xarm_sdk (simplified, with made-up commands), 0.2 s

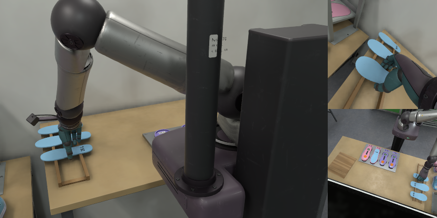R 487 347 26, 1 0 -100, 100 2 1, 58, tips 15 10 125, 21 83 126, 4 82 126, -12 88 121, -26 82 111. Base. Camera -456 381 555, 85 -34 -40, -38 -93 -1
arm.set_servo_cartesian([486.6, 347.3, 25.9, 179.5, 0.2, 91.0])
arm.set_gripper_position(513)
arm.move_thumb(15.2, 9.6, 124.6)
arm.move_index(21.2, 83.4, 125.6)
arm.move_middle(4.2, 81.6, 125.7)
arm.move_ring(-12.3, 87.8, 121.4)
arm.move_little(-26.3, 82.1, 111.0)
base.move(0.0, 0.0, 0.0)

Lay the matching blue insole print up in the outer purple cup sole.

arm.set_servo_cartesian([484.6, 347.0, 23.5, 180.1, 0.0, 90.8])
arm.set_gripper_position(440)
arm.move_thumb(15.2, 13.6, 124.6)
arm.move_index(21.2, 78.4, 125.6)
arm.move_middle(4.2, 75.6, 125.8)
arm.move_ring(-12.3, 86.8, 121.4)
arm.move_little(-27.3, 90.1, 109.0)
base.move(0.0, -0.1, 0.0)
